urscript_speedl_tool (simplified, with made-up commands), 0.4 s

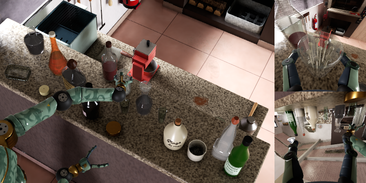R -107 1518 740, 83 5 55, -55 0 83, 83, tips 0 -50 96, 0 49 97. L -17 1496 1149, 12 41 90, 99 0 -14, 60, tips 0 36 97, 0 -35 97. Camera 1630, 3 81 58, 100 -3 0

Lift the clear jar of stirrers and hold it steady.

right: speedl(in_tool([0.000, 0.000, -0.001, 0.00, 0.00, 0.00]), a=5)
right: rq_move(0)
right: set_thumb([0.000, 0.000, 0.000])
right: set_index([0.000, 0.000, 0.000])
left: speedl(in_tool([0.115, 0.006, -0.136, -0.37, 0.00, 0.16]), a=5)
left: rq_move(117)
left: set_thumb([0.000, 0.000, 0.000])
left: set_index([0.000, 0.000, -0.003])
